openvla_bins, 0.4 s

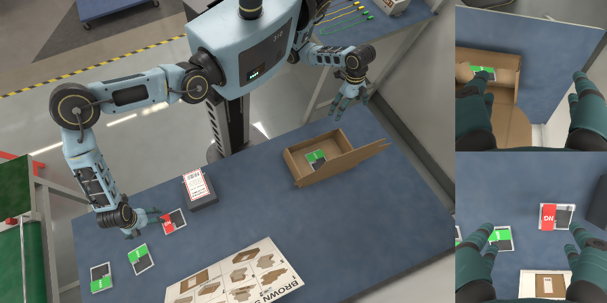R -293 259 873, 7 39 92, 89 -45 12, 104, tips 19 -60 131, 19 61 131, -19 60 131, -19 -60 131. L 470 -172 958, 21 58 78, 87 -48 12, 112, tips 19 66 132, 19 -66 131, -19 -66 131, -19 66 131. Base. Camera 1811, -7 -39 -92

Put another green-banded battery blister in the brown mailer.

129 127 128 128 128 128 239 128 128 128 128 128 128 128 128 128 128 128 128 129 128 128 128 128 128 255 128 128 128 128 128 128 128 128 128 128 128 128 123 108 136
